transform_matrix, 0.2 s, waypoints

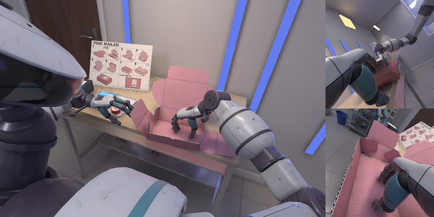R 722 -97 823, 0 0 -100, 22 98 0, 59, tips 21 18 153, 30 97 154, 6 98 154. L 637 186 873, 17 -70 -69, -15 67 -72, 76, tips 21 -10 153, 30 -106 155, 6 -106 154. Base. Camera 43 -249 1445, 76 30 -58, 39 -92 4
right matrix: -0.976 0.219 -0.003 0.722 0.219 0.976 0.003 -0.097 0.003 0.002 -1.000 0.823; gripper: 0.059; thumb: 0.021 0.018 0.153; index: 0.030 0.097 0.154; middle: 0.006 0.098 0.154
left matrix: -0.974 -0.148 0.174 0.637 -0.228 0.673 -0.704 0.186 -0.013 -0.725 -0.689 0.873; gripper: 0.076; thumb: 0.021 -0.010 0.153; index: 0.030 -0.106 0.155; middle: 0.006 -0.106 0.154
base: 0.000 0.000 0.000

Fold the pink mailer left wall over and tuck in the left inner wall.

right matrix: -0.976 0.217 -0.001 0.723 0.217 0.976 0.025 -0.098 0.006 0.024 -1.000 0.809; thumb: 0.020 0.019 0.153; index: 0.029 0.099 0.154; middle: 0.005 0.098 0.155
left matrix: -0.983 -0.119 0.143 0.671 -0.186 0.679 -0.711 0.155 -0.013 -0.725 -0.689 0.897; thumb: 0.021 -0.010 0.154
